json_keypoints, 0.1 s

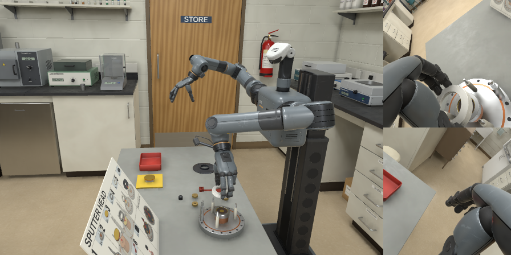R 520 -272 291, 0 -1 -100, 100 0 0, 96, tips 17 -13 122, 29 106 123, 6 107 125, -18 107 121. L 429 449 135, 0 0 -100, 16 -99 0, 59, tips 17 -6 123, 27 -83 125, 6 -82 125, -13 -42 57. Base. Camera 637 1342 681, -10 -94 -33, -99 10 2
{"right": {"points": [519.8, -270.9, 410.7, 462.4, -272.0, 290.4, 578.4, -271.8, 290.9], "thumb": [16.8, -12.7, 121.9], "index": [29.1, 106.0, 123.5], "middle": [5.6, 107.0, 124.6], "ring": [-18.0, 106.8, 121.1]}, "left": {"points": [428.8, 449.0, 254.7, 434.9, 409.9, 134.7, 422.5, 488.2, 134.7], "thumb": [16.9, -6.5, 123.3], "index": [26.8, -83.1, 125.1], "middle": [5.6, -81.5, 124.5], "ring": [-13.4, -41.8, 57.3]}, "base": [0.0, 0.0, 0.000]}

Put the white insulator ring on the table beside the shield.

{"right": {"points": [520.4, -271.3, 410.2, 462.9, -272.4, 290.0, 578.9, -272.2, 290.5]}, "left": {"points": [435.9, 395.2, 254.6, 440.6, 362.5, 134.8, 430.6, 426.1, 134.4], "thumb": [17.3, -16.5, 123.0], "index": [26.9, -77.6, 125.0], "middle": [5.6, -76.8, 123.9], "ring": [-13.2, -41.2, 57.6]}}
